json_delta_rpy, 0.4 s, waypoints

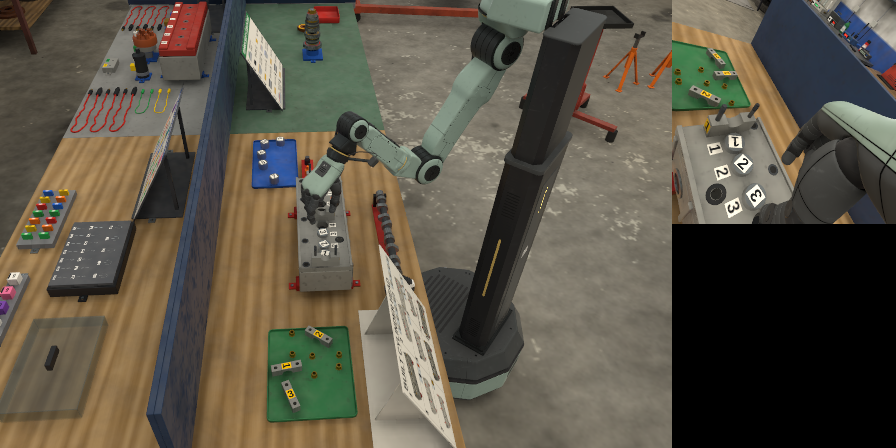R 279 555 206, 0 1 -100, 19 98 1, 35, tips 19 19 149, 20 93 150, 8 52 89, -14 48 80. Base. Camera -453 1496 1247, 44 -60 -67, -80 -60 2

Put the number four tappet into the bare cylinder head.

{"arm": {"position": {"x": 61.3, "y": -17.8, "z": 58.3}, "rotation": {"roll": -1.2, "pitch": -3.9, "yaw": -6.3}, "grip": 0.31, "thumb": {"thumb_x": 0.1, "thumb_y": -0.4, "thumb_z": 0.0}, "index": {"index_x": -0.1, "index_y": 0.2, "index_z": 0.0}, "middle": {"middle_x": -0.1, "middle_y": -0.1, "middle_z": -0.6}, "ring": {"ring_x": 0.0, "ring_y": 0.0, "ring_z": 0.2}}, "base": {"forward": 0.2, "left": 0.0, "turn_left": 0.0}}
